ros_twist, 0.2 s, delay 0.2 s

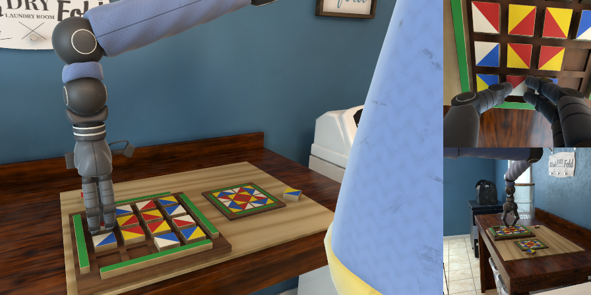R 718 103 958, -1 0 -100, -97 25 1, 20, tips 0 -19 176, 15 23 177, -15 23 177. Base. Camera 76 325 1310, 72 -63 -29, -66 -75 1

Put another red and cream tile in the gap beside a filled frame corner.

twist: {linear: {x: 0.001, y: 0.000, z: 0.009}, angular: {x: 0.00, y: 0.00, z: 0.00}}
gripper: {position: 0.026}
thumb: {thumb_x: 0.000, thumb_y: -0.049, thumb_z: 0.010}
index: {index_x: 0.000, index_y: 0.021, index_z: 0.006}
middle: {middle_x: 0.000, middle_y: 0.025, middle_z: 0.002}
cmd_vel: {linear: {x: 0.000, y: 0.000}, angular: {z: 0.00}}
